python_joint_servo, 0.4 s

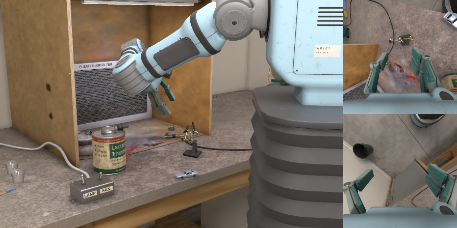R joints 68 21 46 9 -115 -16, 521 -387 1126, 0 0 -100, 0 100 0, 120. L joints 18 56 83 82 -79 62, 448 411 1066, 43 -40 -81, -79 26 -55, 58. Torso joints 488. Camera -885 244 1353, 97 11 -23, 11 -99 0
right.servo_j([1.187, 0.374, 0.802, 0.151, -2.009, -0.284])
right.gripper.move(0.120)
left.servo_j([0.311, 0.984, 1.449, 1.424, -1.387, 1.085])
left.gripper.move(0.058)
torso.move(0.488)

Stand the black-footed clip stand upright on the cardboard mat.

left.servo_j([0.196, 0.911, 1.594, 1.367, -1.118, 1.742])
